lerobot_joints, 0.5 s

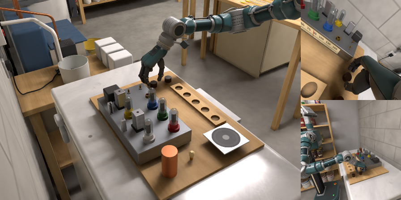R joints 15 59 -10 95 60 -61 0, 546 -389 41, 2 0 -100, 98 17 2, 38, tips 15 21 125, 24 74 125, 6 74 125, -10 40 66, -22 39 60. Torso joints 712. Base. Camera 854 516 652, -25 -76 -60, -94 34 -4
{"j1.pos": 15.0, "j2.pos": 58.9, "j3.pos": -9.7, "j4.pos": 95.3, "j5.pos": 60.5, "j6.pos": -61.3, "j7.pos": -0.5, "grip.pos": 40, "thumb_x.pos": 15.1, "thumb_y.pos": 20.8, "thumb_z.pos": 124.6, "index_x.pos": 23.8, "index_y.pos": 74.0, "index_z.pos": 125.4, "middle_x.pos": 6.3, "middle_y.pos": 74.3, "middle_z.pos": 125.1, "ring_x.pos": -10.1, "ring_y.pos": 40.2, "ring_z.pos": 65.8, "little_x.pos": -21.8, "little_y.pos": 39.4, "little_z.pos": 59.5, "t1.pos": 712.3, "forward.pos": 0.0, "left.pos": 0.0, "turn_left.pos": 0.0}

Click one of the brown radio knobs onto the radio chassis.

{"j1.pos": 14.3, "j2.pos": 58.3, "j3.pos": -10.0, "j4.pos": 94.6, "j5.pos": 60.1, "j6.pos": -60.4, "j7.pos": -0.9, "grip.pos": 23, "thumb_x.pos": 15.1, "thumb_y.pos": 29.3, "thumb_z.pos": 124.6, "index_x.pos": 23.8, "index_y.pos": 64.7, "index_z.pos": 125.4, "middle_x.pos": 6.3, "middle_y.pos": 65.2, "middle_z.pos": 125.1, "ring_x.pos": -10.1, "ring_y.pos": 40.1, "ring_z.pos": 65.3, "little_x.pos": -21.8, "little_y.pos": 39.6, "little_z.pos": 59.0, "t1.pos": 712.4, "forward.pos": 0.1, "left.pos": 0.1, "turn_left.pos": 0.0}
